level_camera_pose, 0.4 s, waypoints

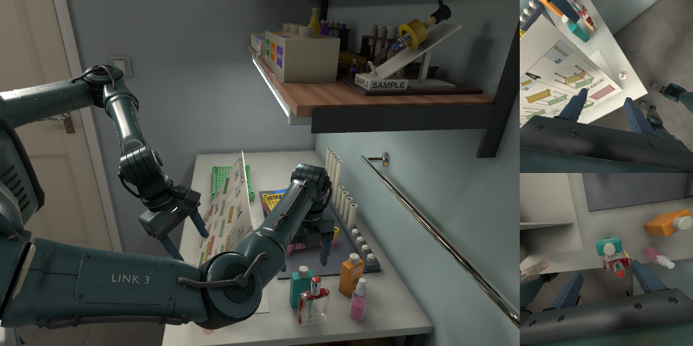R 101 509 583, 0 100 0, 98 0 21, 86. L -146 449 569, 34 94 10, -61 29 -73, 65. Base. Camera 670, 0 44 90, 100 0 0
R525627396500600500598500521086 L464612392534594510439529427065 B500500500

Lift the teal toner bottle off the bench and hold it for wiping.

R526629401500600499599500514086 L464618389534593514465527410065
